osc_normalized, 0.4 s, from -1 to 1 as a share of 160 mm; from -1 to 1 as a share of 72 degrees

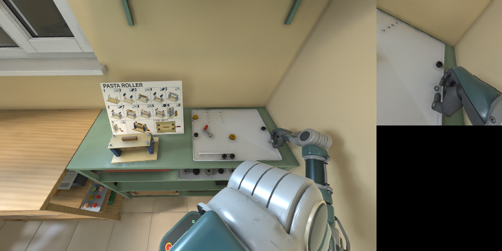R 109 -648 23, 10 9 -99, 61 -79 -1, 10, tips 18 29 107, 18 66 108, 6 44 74, -10 40 66, -22 39 59. Base. Head -39 50. Camera 108 -54 618, 50 -40 -77, -63 -78 0

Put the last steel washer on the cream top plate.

[-0.023, -0.032, -0.010, -0.002, 0.000, -0.011, 0.79, 0.000, 0.000, 0.000, 0.000, 0.000, 0.000, 0.000, 0.000, 0.000, 0.000, 0.000, 0.000, 0.000, 0.000, 0.000, 0.000, 0.000, 0.000, 0.000, 0.000]
